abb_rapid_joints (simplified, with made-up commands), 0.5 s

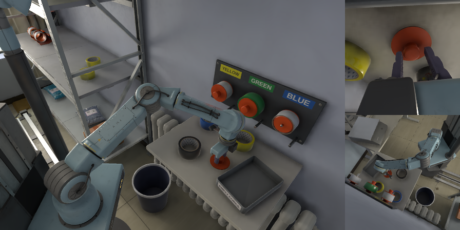R joints -52 66 -74 79 34 96 -4, 634 190 31, 1 1 -100, -72 -69 -1, 42. Torso joints 434. Base. Camera 419 -417 746, -1 77 -63, 100 2 1
MoveAbsJ [-52.0,65.7,-73.6,79.0,34.4,95.5,-4.0], v10, fine, tool0;
g_MoveTo 42.4;
Set_torso [433.6];
Set_base [0.0,0.0,0.0];

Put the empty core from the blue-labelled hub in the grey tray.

MoveAbsJ [-52.7,59.7,-76.3,83.2,45.1,91.5,-8.3], v150, fine, tool0;
g_MoveTo 72.0;
Set_base [-0.1,0.1,0.0];
